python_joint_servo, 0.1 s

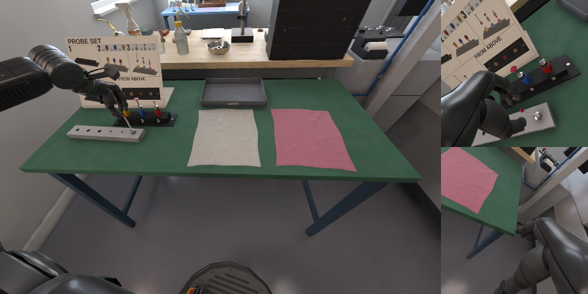R joints 108 97 -74 126 -93 80 -150, 374 -403 1014, 0 0 -100, 100 0 0, 96, tips 15 -12 123, 21 106 124, 4 106 125, -13 107 122, -28 104 102. L joints -11 102 19 100 78 -59 43, 485 515 948, -1 0 -100, -93 -37 1, 29, tips 15 -25 124, 23 -69 125, 6 -68 125, -10 -40 66, -22 -39 59. Torso joints 212. Base. Camera 131 25 1295, 62 22 -75, 29 -96 -4
right.servo_j([1.889, 1.690, -1.289, 2.201, -1.627, 1.404, -2.617])
right.gripper.move(0.096)
right.move_thumb(0.015, -0.012, 0.123)
right.move_index(0.021, 0.106, 0.124)
right.move_middle(0.004, 0.106, 0.125)
right.move_ring(-0.013, 0.107, 0.122)
right.move_little(-0.028, 0.104, 0.102)
left.servo_j([-0.199, 1.785, 0.324, 1.745, 1.354, -1.035, 0.744])
left.gripper.move(0.029)
left.move_thumb(0.015, -0.025, 0.124)
left.move_index(0.023, -0.069, 0.125)
left.move_middle(0.006, -0.068, 0.125)
left.move_ring(-0.010, -0.040, 0.066)
left.move_little(-0.022, -0.039, 0.059)
torso.move(0.212)
base.move(0.000, 0.000, 0.000)

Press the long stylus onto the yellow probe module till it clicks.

left.servo_j([-0.257, 1.756, 0.294, 1.769, 1.278, -0.951, 0.804])
left.move_thumb(0.015, -0.024, 0.124)
left.move_middle(0.007, -0.069, 0.125)
left.move_ring(-0.010, -0.040, 0.065)
left.move_little(-0.021, -0.039, 0.058)
